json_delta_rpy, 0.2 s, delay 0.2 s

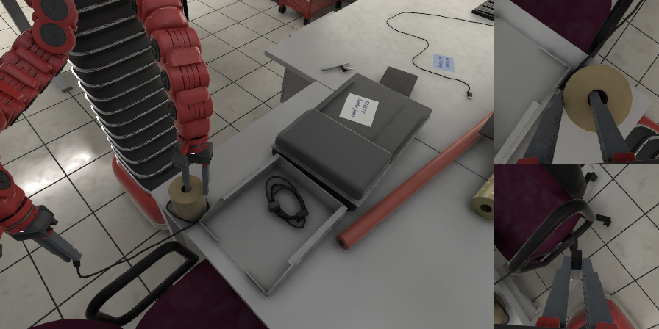R 550 -471 72, 36 10 -93, -67 -66 -33, 14. L 618 -162 101, 16 -20 -97, -77 -64 0, 35. Camera 981 -352 730, -42 43 -80, 69 72 2

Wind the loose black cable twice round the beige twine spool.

{"right": {"position": {"x": 0.6, "y": 2.3, "z": 1.4}, "grip": 0.00}, "left": {"position": {"x": -0.6, "y": -0.8, "z": 0.0}, "rotation": {"roll": 0.1, "pitch": 0.1, "yaw": 3.5}, "grip": 0.00}}
